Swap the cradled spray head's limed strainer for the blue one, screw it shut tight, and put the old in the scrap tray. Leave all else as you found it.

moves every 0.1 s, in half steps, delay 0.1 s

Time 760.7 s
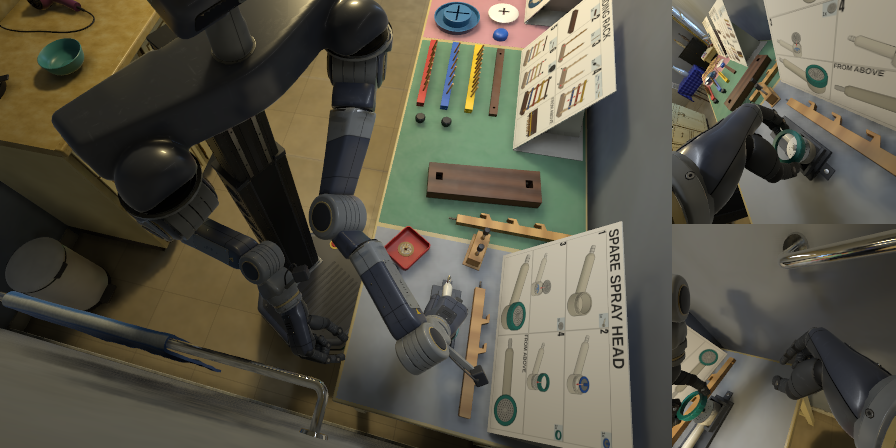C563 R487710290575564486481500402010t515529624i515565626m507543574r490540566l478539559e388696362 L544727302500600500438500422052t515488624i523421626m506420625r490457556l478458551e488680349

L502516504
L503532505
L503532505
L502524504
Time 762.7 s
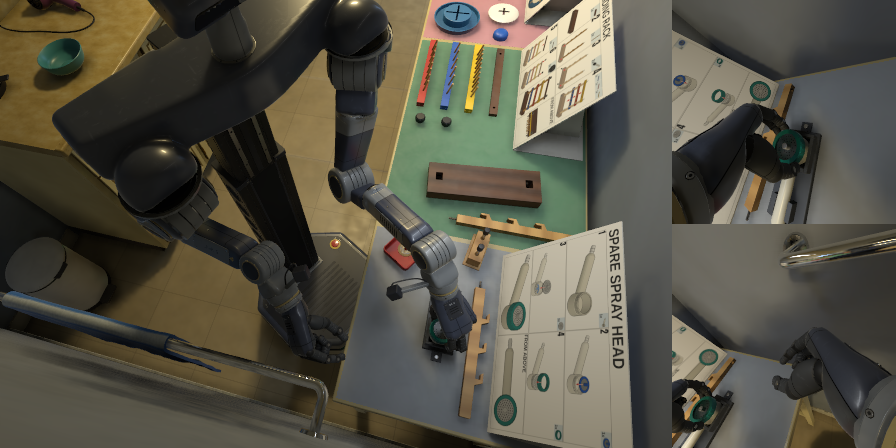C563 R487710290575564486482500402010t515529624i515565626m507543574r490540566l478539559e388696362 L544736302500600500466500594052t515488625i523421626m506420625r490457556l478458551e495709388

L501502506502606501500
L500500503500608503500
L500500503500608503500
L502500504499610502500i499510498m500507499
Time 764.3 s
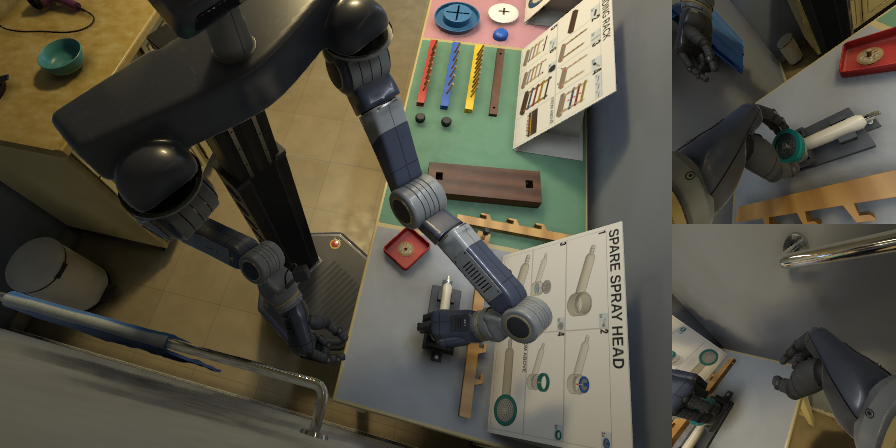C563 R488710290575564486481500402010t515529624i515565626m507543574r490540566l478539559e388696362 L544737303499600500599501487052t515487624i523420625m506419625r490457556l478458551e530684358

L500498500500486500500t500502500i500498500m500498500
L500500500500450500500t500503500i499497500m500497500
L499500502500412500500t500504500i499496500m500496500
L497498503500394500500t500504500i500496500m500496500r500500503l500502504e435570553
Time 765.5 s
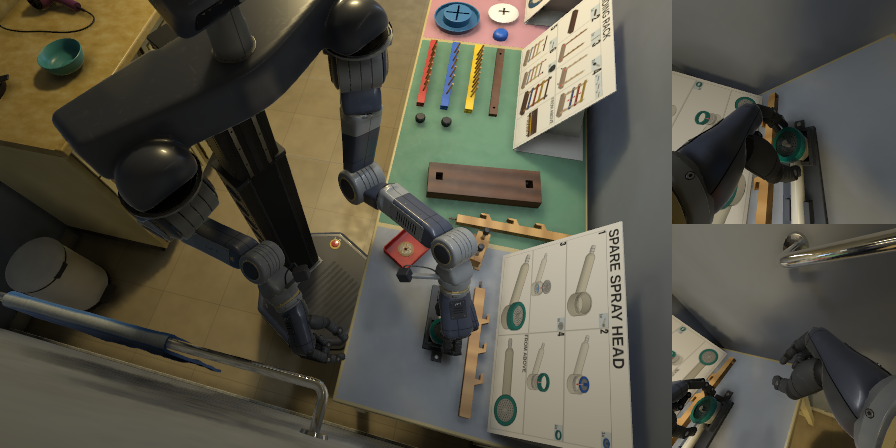C563 R488711290575564486482500402010t515529624i515565626m507543574r490540566l478539559e388696362 L545737303499600501478499598065t515493625i524413625m506414626r490459565l478461558e501709387

L498498499500396500500r500501501e431486480
L496500499502396501500
L494502501502394501500
L497500500503390500500
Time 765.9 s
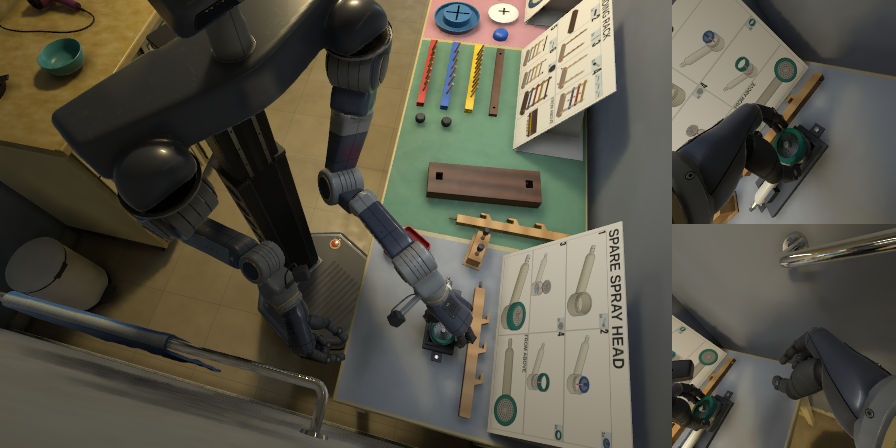C563 R487711290575564486481500402010t515529624i515565626m507543574r490540566l478539559e388696362 L545737303499600500415499553065t515493625i524413625m506414626r490460566l479461559e489707385

L496500502503390500500e465448411
L497498500503390500500
L496498499503392500500
L497496500503392500500
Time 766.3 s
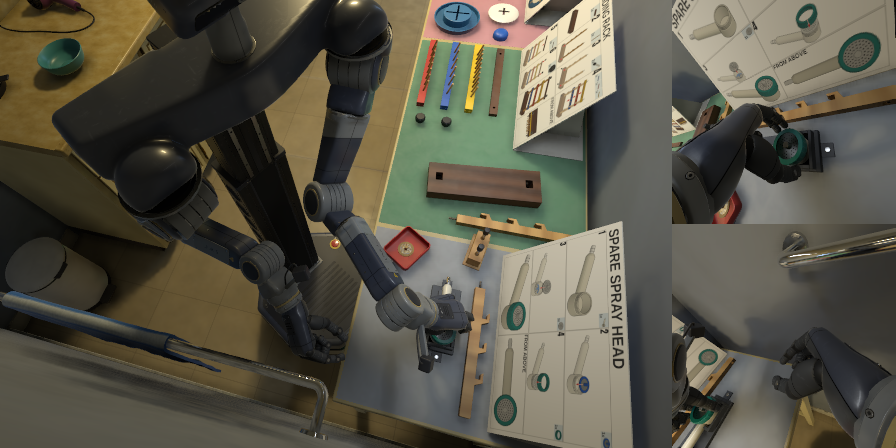C563 R487711290575564486481500402010t515529624i515565626m507543574r490540566l478539559e388696362 L544737303499600499404499473065t515493625i524413625m506414626r490460566l479461559e482697368

L500496503502394501500
L502496501500428500500
L500496503500472500500
hold
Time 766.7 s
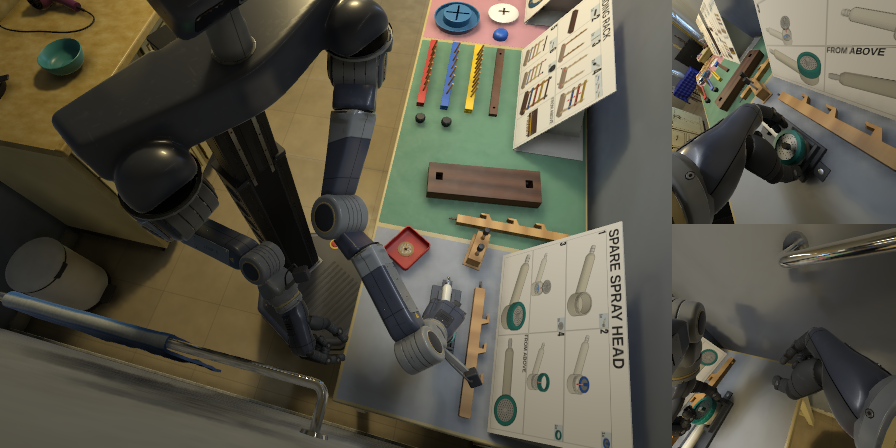C563 R488711289575564486481501402010t515529624i515565626m507543574r490540566l478539559e388696362 L544737302500600500438500422065t515493625i524413625m506414626r490460566l479461559e489682350

L497496503500500500500
L499498502
hold
hold
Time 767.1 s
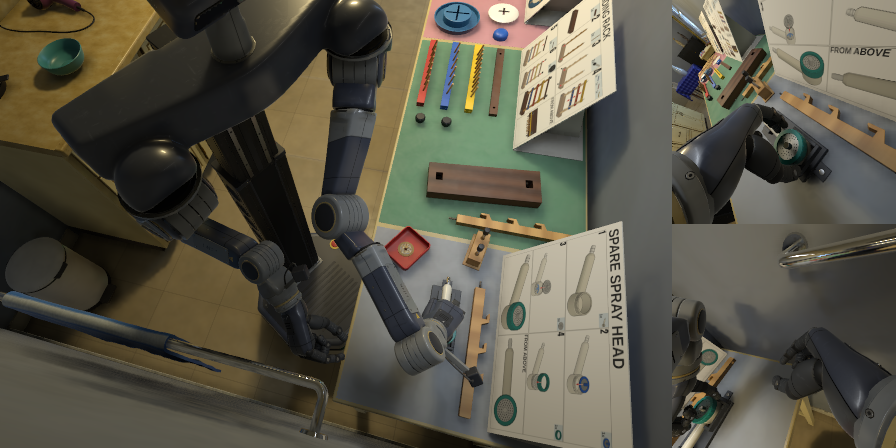C563 R487710290575564486481500402010t515529624i515565626m507543574r490540566l478539559e387696362 L544736303500600500438500421065t515493625i524413625m506414626r490460566l479461559e490681350

hold
L499500502500502500500t500494500i500505500m500505500
L499500502500504500500t500490500
L499500502500504500500t500496500i500505500m500505500
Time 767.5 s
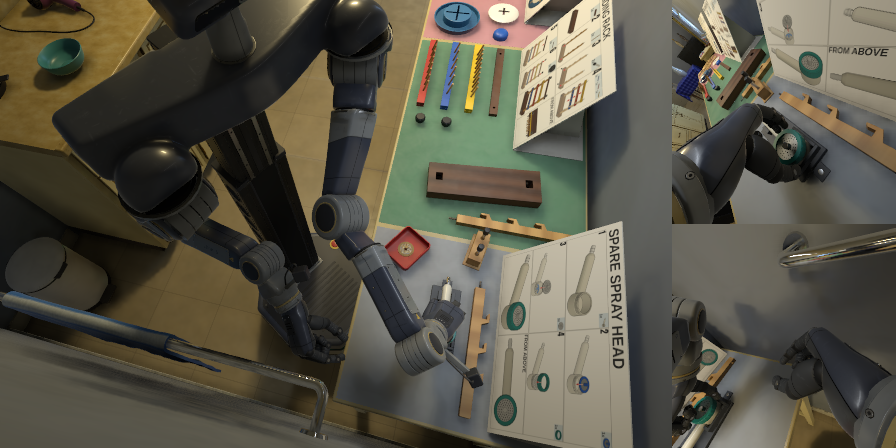C563 R487711290575564486481500402010t515529624i515565626m507543574r490540566l478539559e388696362 L544737302500600500437500422060t515490625i524416625m506416626r490460566l479461559e490681350

L500498503500504500500t500502500i500505500m500505500
L500498503500504500500t501499500i500502500m500502499
L499498502500512500500t501490499i500503500m500504499r500499498l500500499
L499500502499550502500t501481498i499504500m500505499r500500497l501500497e467534537
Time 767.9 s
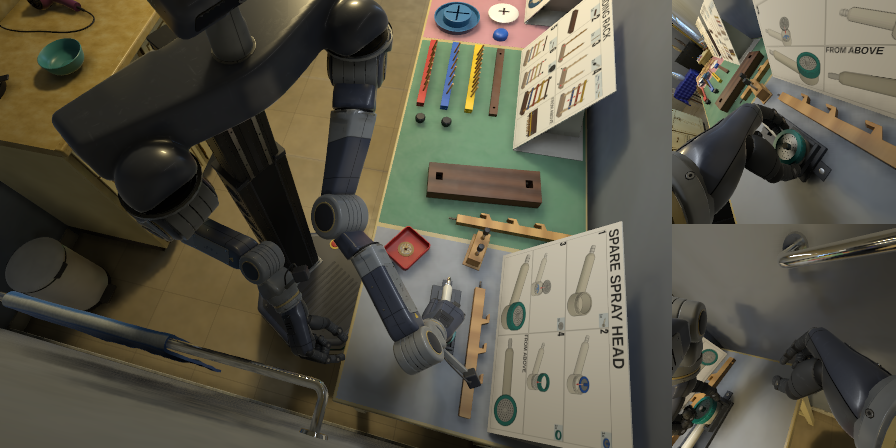C563 R487711290575564486481500402010t515529624i515565626m507543574r490540566l478539559e387696362 L544737302499600501435500424056t515490625i524420625m506420626r490460566l479461559e489682350

L500500503499588502500t501481497i499507499m500507498
L499498504498604499500t500481497i499509499m500509498r500500497l501499497
L499500504498608499500i500510499r500500497l501500497
L500500503498610499500
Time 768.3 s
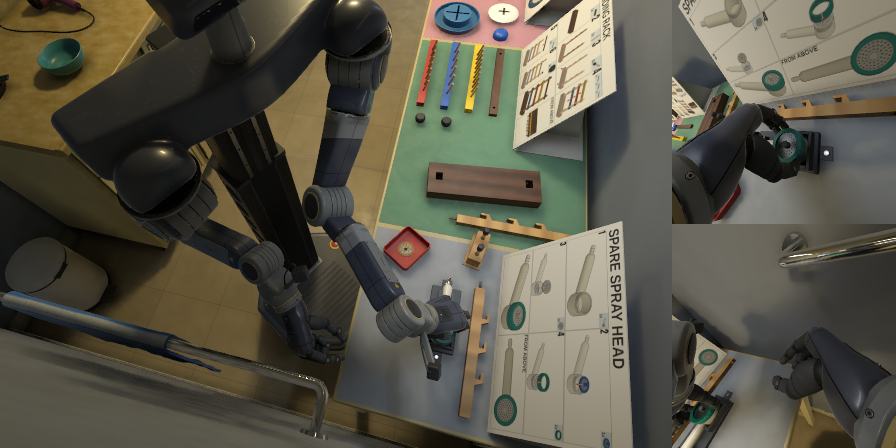C563 R487711290576564486482501402010t515529624i515565626m507543574r490540566l478539559e387696362 L544737302499600500405499469052t516486624i523419625m506419625r490460563l479461556e482694364

L500498503500610500500r500500497l500500498
L500498503500608500500e525538570
L500500503498604499500r500499497l500499498
L502500501498602499500e548524539
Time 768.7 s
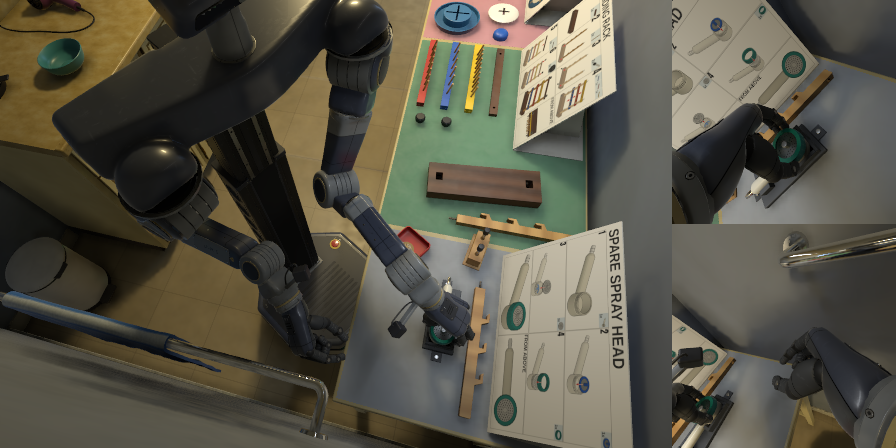C563 R488711290575564486482500402010t515529624i515565626m507543574r490540566l478539559e388696362 L544737302499600501418499558052t515486624i524419625m506419625r490460559l479461554e486705382

L502498501500604500500e565518525
L499500502499604502500r500499498l500499499e569508508
L500502503499604502500
L500502503500606503500
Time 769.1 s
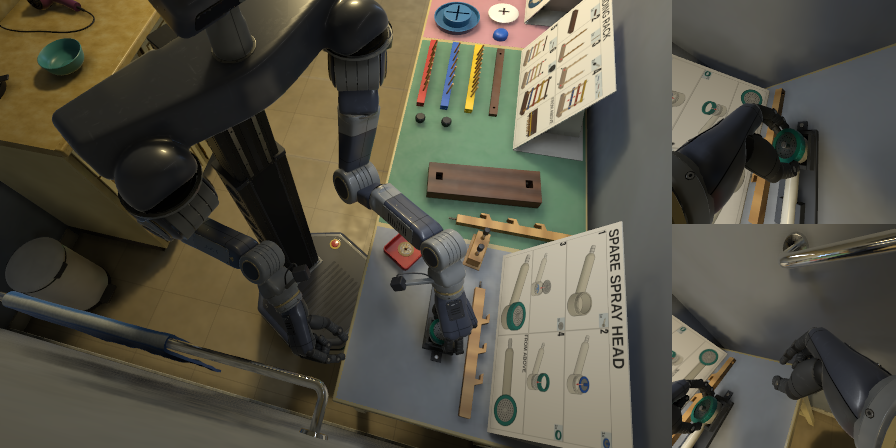C563 R488710290575564486482500402010t515529624i515565626m507543574r490540566l478539559e388696362 L544737302500600501483499599052t515486624i524419625m506419625r490459557l479459552e498709388

L500500500500608503500r499498499l500499499
L502500501499608502500
L500500503500610503500
L500500503502610501500
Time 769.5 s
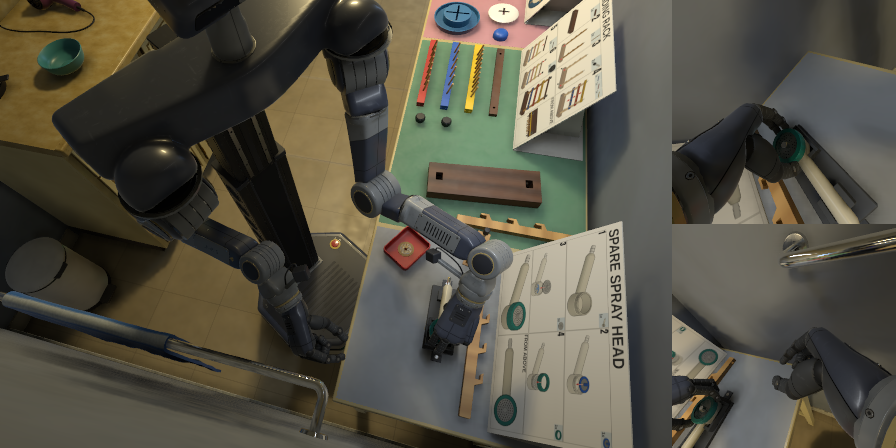C563 R487711290575564486481500402010t515529624i515565626m507543574r490540566l478539559e388696362 L544737302500600500560500580052t515486624i524419625m506420625r490457556l478458551e509704376

L500500503502610501500
L500500503500608500500
L500500503500606500500
L502498504500576500500
